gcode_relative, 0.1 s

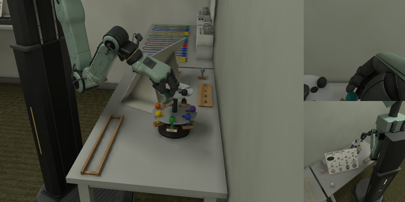R 539 -9 240, 11 35 -93, 99 -7 9, 16, tips 19 38 149, 31 73 150, 8 73 150, -13 52 68. Base. Camera 1007 -879 728, -46 75 -47, 86 52 0

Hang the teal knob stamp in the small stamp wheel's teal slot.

G91 G1 X-5.5 Y3.8 Z-6.5 A0.0 B1.1 C-0.3 S1.2
